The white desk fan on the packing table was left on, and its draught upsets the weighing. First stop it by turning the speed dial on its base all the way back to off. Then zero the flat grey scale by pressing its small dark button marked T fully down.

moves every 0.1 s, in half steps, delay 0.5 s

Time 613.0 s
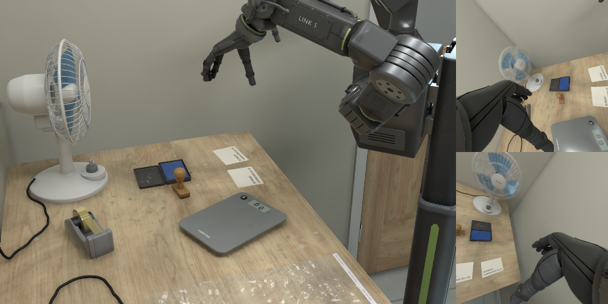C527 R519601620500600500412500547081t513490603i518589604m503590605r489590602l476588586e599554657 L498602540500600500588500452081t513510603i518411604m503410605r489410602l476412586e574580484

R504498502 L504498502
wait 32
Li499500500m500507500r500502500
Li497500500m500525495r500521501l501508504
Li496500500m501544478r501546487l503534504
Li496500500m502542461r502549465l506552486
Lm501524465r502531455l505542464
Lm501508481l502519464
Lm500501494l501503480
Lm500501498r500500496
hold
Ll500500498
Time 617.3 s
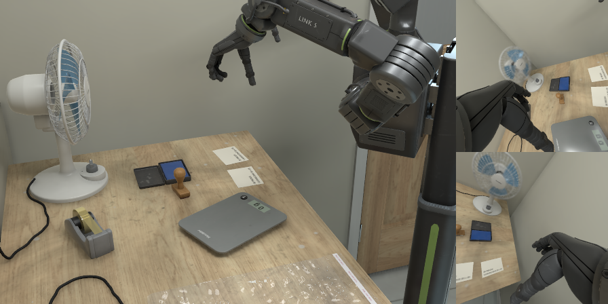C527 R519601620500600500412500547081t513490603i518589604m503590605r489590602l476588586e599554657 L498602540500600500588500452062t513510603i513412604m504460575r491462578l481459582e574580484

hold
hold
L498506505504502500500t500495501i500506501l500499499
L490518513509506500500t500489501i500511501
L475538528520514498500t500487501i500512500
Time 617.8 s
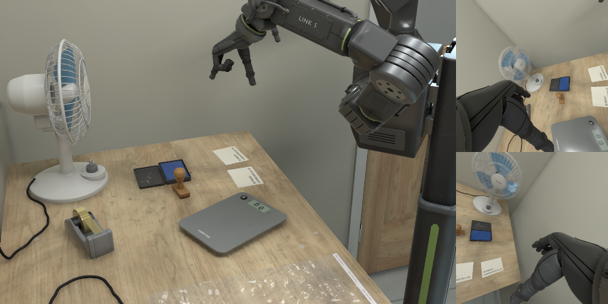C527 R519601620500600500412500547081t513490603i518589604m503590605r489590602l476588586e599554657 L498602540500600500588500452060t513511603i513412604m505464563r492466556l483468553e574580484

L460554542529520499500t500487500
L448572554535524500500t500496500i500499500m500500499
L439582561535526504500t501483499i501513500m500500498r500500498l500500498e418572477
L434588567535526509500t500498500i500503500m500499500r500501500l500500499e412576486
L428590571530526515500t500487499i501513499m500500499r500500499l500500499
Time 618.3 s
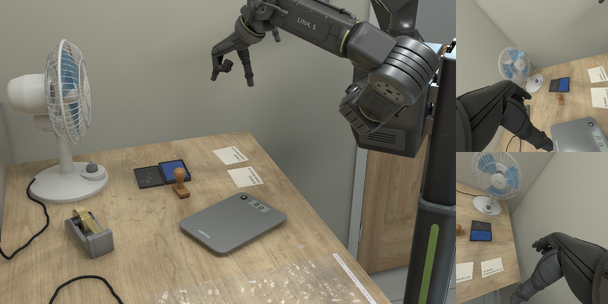C527 R519601620500600500412500547081t513490603i518589604m503590605r489590602l476588586e599554657 L497604542501600503587501451047t513503605i513422606m505464563r492466555l482467550e571583482

L425588572526524520500t499505500i499496500m500500501r500500501l500500501
L421588570520522524500
L420586568513520530500
L418584567507520534500
L415580565501520538500
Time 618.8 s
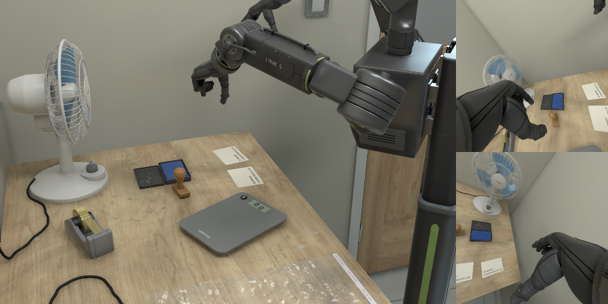C527 R519601620500600500412500547081t513490603i518589604m503590605r489590602l476588586e599554657 L485620554502596527577516438028t513488604i513432606m505463562r492467555l482467549e553598478

L411578564495520541500
L413574560488518543500
L415568555483516543500
L422560549480516541500
L424556543475516542500
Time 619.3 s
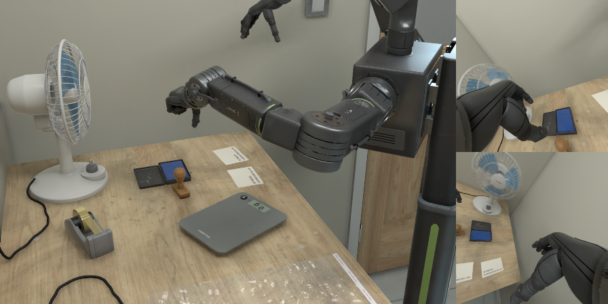C527 R519601620500600500412500547081t513490603i518589604m503590605r489590602l476588586e599554657 L467638569490592538560536429033t512492604i512429606m505463563r492466555l482467550e533622483

L428550536473516541500
L429546532472514540500
L432540527471514537500
L435536524469514537500
L437534520467516536500
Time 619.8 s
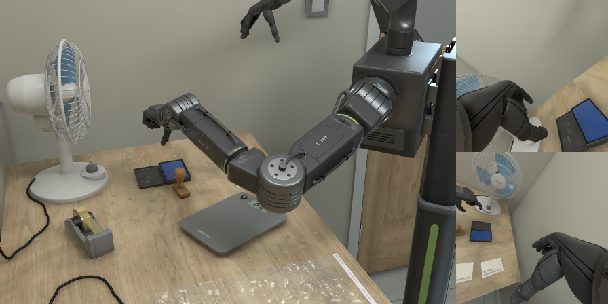C527 R519601620500600500412500547081t513490603i518589604m503590605r489590602l476588586e599554657 L448653580469589533538543418033t512492604i512429606m505463563r492466555l482467550e519645498

L438532517468516534500
L438528512466514533500
L440524509466514533500
L443522506465514531500
L448518504466514529500
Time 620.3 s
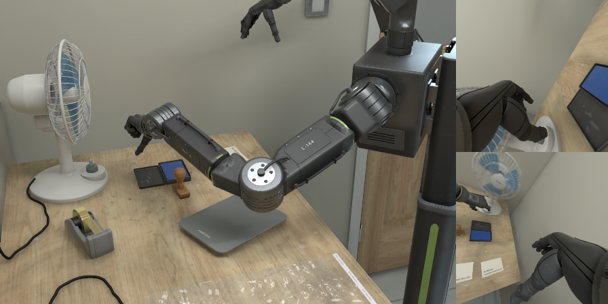C527 R519601620500600500412500547081t513490603i518589604m503590605r489590602l476588586e599554657 L432663586448583520517533407033t512492604i512429606m505463563r492466555l482467550e512651512

L461514500473510523500
L472508499479506517500
hold
hold
hold
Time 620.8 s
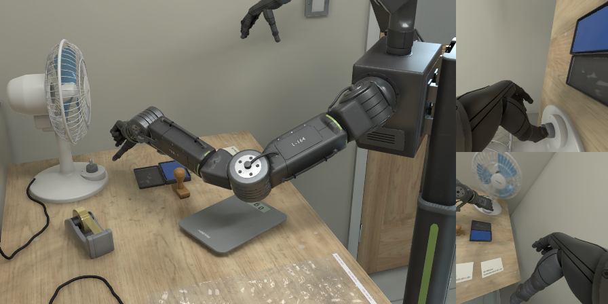C527 R519601620500600500412500547081t513490603i518589604m503590605r489590602l476588586e599553657 L418669589432573508501512401033t512492604i512429606m505463563r492466555l482467550e507651523

hold
L502498501
hold
hold
hold
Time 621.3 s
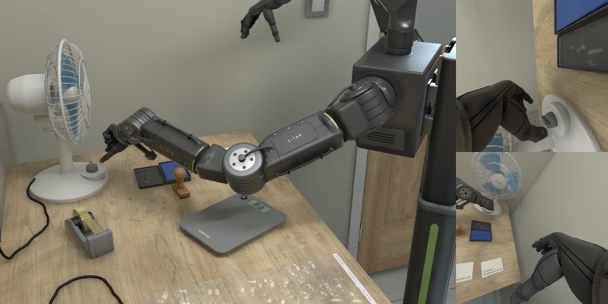C527 R519601620500600500412500547081t513490603i518589604m503590605r489590602l476588586e599553657 L413671588426567503496500400033t512492604i512429606m505463563r492466555l482467550e506650526

hold
hold
hold
hold
hold
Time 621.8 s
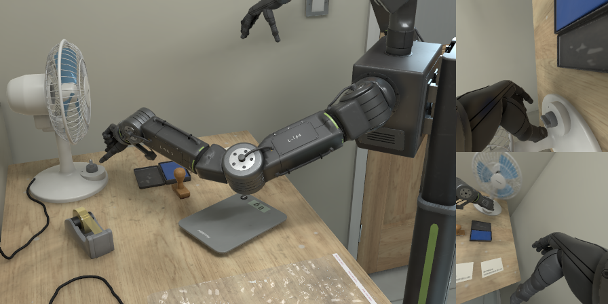C527 R519601620500600500412500547081t513490603i518589604m503590605r489590602l476588586e599553657 L413671588426567503496500400033t512492604i512429606m505463563r492466555l482467550e506650526

hold
hold
hold
hold
hold
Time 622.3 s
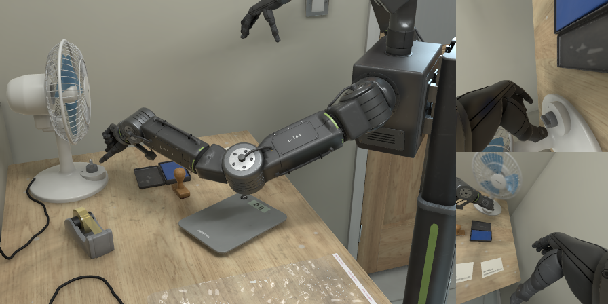C527 R519601620500600500412500547081t513490603i518589604m503590605r489590602l476588586e599553657 L413671588426567503496500400033t512492604i512429606m505463563r492466555l482467550e506650526

hold
hold
hold
hold
hold
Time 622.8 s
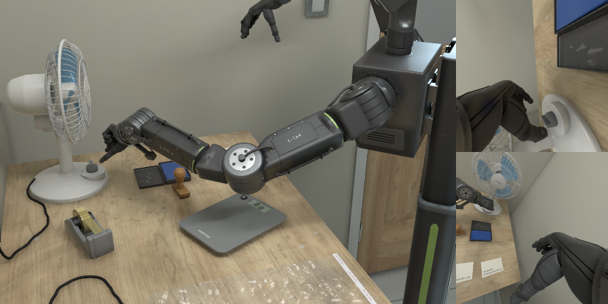C527 R519601620500600500412500547081t513490603i518589604m503590605r489590602l476588586e599553657 L413671588426567503496500400033t512492604i512429606m505463563r492466555l482467550e506650526

hold
hold
hold
hold
hold
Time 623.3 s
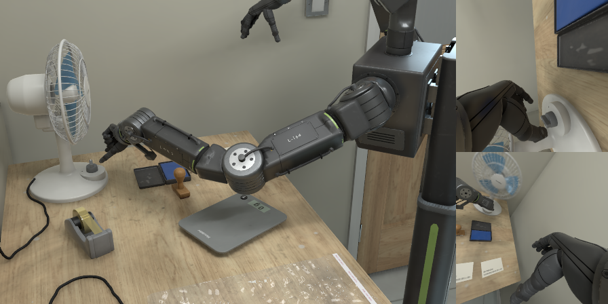C527 R519601620500600500412500547081t513490603i518589604m503590605r489590602l476588586e599553657 L413671588426567503496500400033t512492604i512429606m505463563r492466555l482467550e506650526

hold
hold
hold
hold
hold
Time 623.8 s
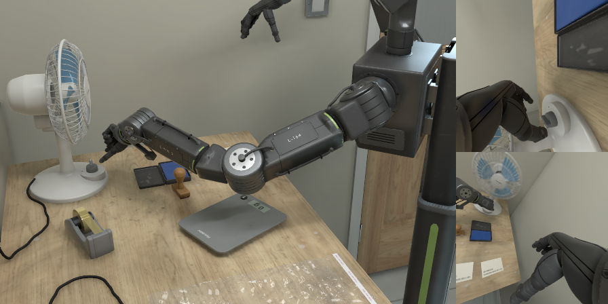C527 R519601620500600500412500547081t513490603i518589604m503590605r489590602l476588586e599553657 L413671588426567503496500400033t512492604i512429606m505463563r492466555l482467550e506650526

hold
hold
hold
hold
hold
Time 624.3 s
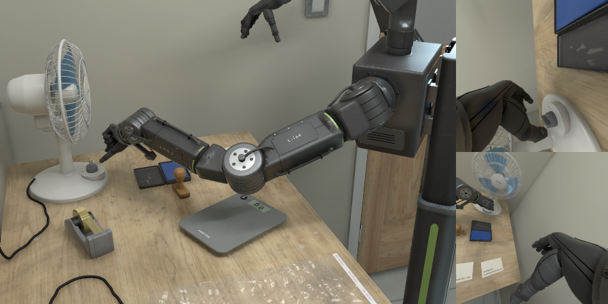C527 R519601620500600500412500547081t513490603i518589604m503590605r489590602l476588586e599553657 L413671588426567503496500400033t512492604i512429606m505463563r492466555l482467550e506650526

L496504500t500497500
L487512501t500494500i500503500
L477522503
L471528502t500495500
L471528502t500496500i500504500
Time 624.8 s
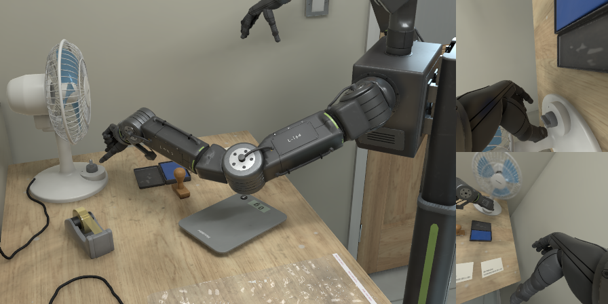C527 R519601620500600500412500547081t513490603i518589604m503590605r489590602l476588586e599553657 L413671588426567503496500400033t512492604i512429606m505463563r492466555l482467550e506650526

L471526501t500496500i500505500
L476520500t500496500i500506500
L482518501t500496500i500506500
L488512502t500496500i500507500
L493508501t500496500i500508500
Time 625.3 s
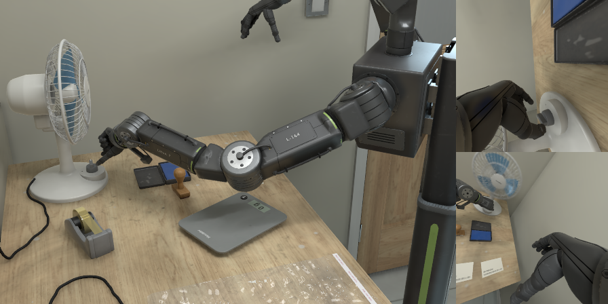C527 R519601620500600500412500547081t513490603i518589604m503590605r489590602l476588586e599553657 L409675589426567503496500400025t512486604i512432606m505463563r492466555l482467550e504650532

L496504500t500499500i500503499
L497502501t500496499i501507498m500500499
L500500500500496500500t501492498i502511497m500500497r500500498l501500498
L502500501500490500500t500493498i501508498
L502500501500480500500t500492498i501509498m500500497r500500497l501500498
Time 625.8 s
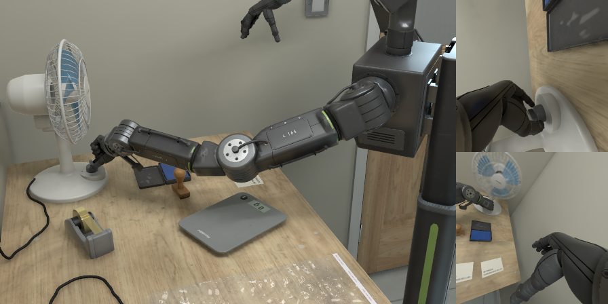C527 R519601620500600500412500547081t513490603i518589604m503590605r489590602l476588586e599553657 L404679589426567503496500400016t513481605i512440606m505464562r492466555l482467550e503649539

L501500503499470502500t500491498i501511498m500500497l500500498
L502500505499462502500t501489498i502512497r500500498l500500498
L502500505500458500500t501488497i502514496m500500497r500500498l500500498
L502500505500458500500t501486497i502515496r500500498l500500498
R502500501 L500500504500458500500i502516496m500500498r500500498e497500516
